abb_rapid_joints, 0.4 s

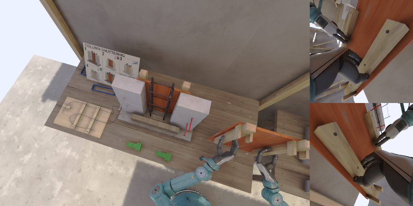R joints 39 37 -48 128 -54 -33 -15, 563 -110 349, 88 -20 42, 18 98 8, 31, tips 16 25 124, 23 70 125, 5 71 125. L joints 26 24 -32 129 -36 -21 -43, 563 112 349, 88 20 42, -18 98 -8, 31, tips 16 -24 124, 22 -70 125, 4 -70 126. Torso joints 197. Base. Camera 319 448 1203, 35 9 -93, 30 -95 2
T_ROB_R: MoveAbsJ [38.5,36.7,-48.1,128.2,-53.9,-33.4,-15.2], vmax, fine, tool0;
T_ROB_R: g_MoveTo 30.8;
T_ROB_R: Set_thumb [16.3,24.6,124.3];
T_ROB_R: Set_index [22.7,70.1,125.4];
T_ROB_R: Set_middle [4.8,70.6,125.0];
T_ROB_L: MoveAbsJ [26.0,24.4,-32.0,128.5,-35.8,-20.6,-42.9], vmax, fine, tool0;
T_ROB_L: g_MoveTo 30.8;
T_ROB_L: Set_thumb [15.6,-24.3,124.1];
T_ROB_L: Set_index [21.7,-69.8,125.4];
T_ROB_L: Set_middle [4.1,-70.4,125.5];
Set_torso [196.5];
Set_base [0.0,0.0,0.0];

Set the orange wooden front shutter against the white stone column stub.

T_ROB_R: MoveAbsJ [38.4,36.5,-47.9,128.0,-54.2,-33.5,-15.1], vmax, fine, tool0;
T_ROB_R: g_MoveTo 16.0;
T_ROB_R: Set_thumb [18.3,59.6,110.9];
T_ROB_R: Set_index [20.5,45.3,117.0];
T_ROB_R: Set_middle [4.4,58.0,120.7];
T_ROB_L: MoveAbsJ [25.9,23.7,-31.7,128.2,-36.3,-20.5,-42.9], vmax, fine, tool0;
T_ROB_L: g_MoveTo 15.9;
T_ROB_L: Set_thumb [18.3,-58.1,111.1];
T_ROB_L: Set_index [20.1,-45.5,117.1];
T_ROB_L: Set_middle [4.7,-56.0,120.2];
Set_base [-81.7,31.5,0.2];
